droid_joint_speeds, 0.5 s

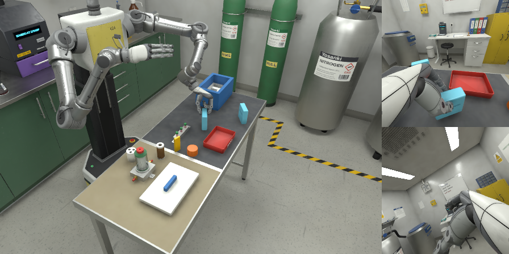R joints 37 30 -6 126 -133 54 -108, 567 -14 499, 24 94 -25, 90 -12 41, 104, tips 9 -10 133, 25 112 135, 7 113 135, -11 113 131. L joints 62 57 -78 106 -153 63 -50, 661 195 104, 32 -39 -87, -78 -62 -1, 14, tips 15 -27 134, 17 -67 135, 7 -47 77, -11 -43 68. Torso joints 749. Base. Camera 1392 -816 937, -51 62 -60, 77 64 0

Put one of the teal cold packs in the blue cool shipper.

[0.00, 0.00, 0.00, 0.00, 0.00, 0.00, 0.00, 0.00, 0.000, 0.000, 0.000, 0.000, 0.000, 0.000, 0.000, 0.000, 0.000, 0.000, 0.000, 0.000, 0.19, 0.28, 0.20, 0.37, 0.36, 0.60, 0.22, 1.00, 0.000, 0.000, 0.000, 0.000, 0.000, 0.000, 0.000, -0.001, -0.007, 0.000, -0.002, -0.010, 0.000, 0.000, 0.000, 0.000]
